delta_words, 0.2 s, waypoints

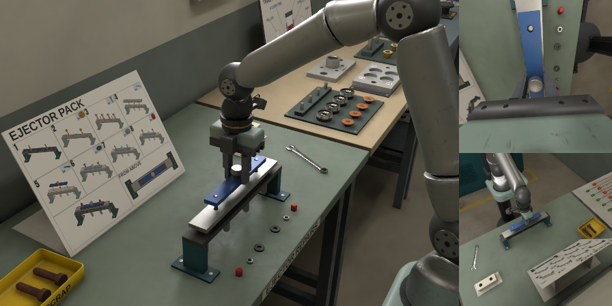R 25 650 1018, 2 100 -1, 86 -3 -51, 32. Camera 795, 1 50 86, 100 -1 0

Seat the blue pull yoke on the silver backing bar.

R down 11 away 1 tipright 1 close 32
